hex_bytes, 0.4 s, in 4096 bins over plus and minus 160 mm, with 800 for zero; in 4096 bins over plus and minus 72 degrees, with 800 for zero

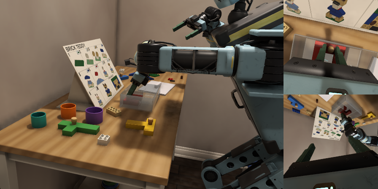R 215 67 1276, -81 51 -29, 46 25 -85, 110. L -32 354 1064, -42 90 9, 22 0 98, 29. Base. Camera 395, 2 32 95, 100 -7 0

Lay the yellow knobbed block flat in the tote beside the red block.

8008008008008008000008856784EC7FF7BC7F99F5800800800
